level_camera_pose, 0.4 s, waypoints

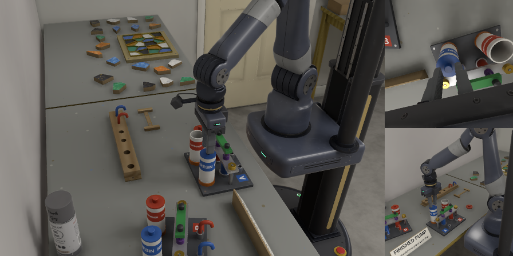R 56 670 875, 1 100 -1, -30 1 96, 23. Base. Camera 808, 1 57 82, 100 -2 0
R514667469501600499470501596023 B500500500

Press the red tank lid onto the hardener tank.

R513664486501600500470500596023
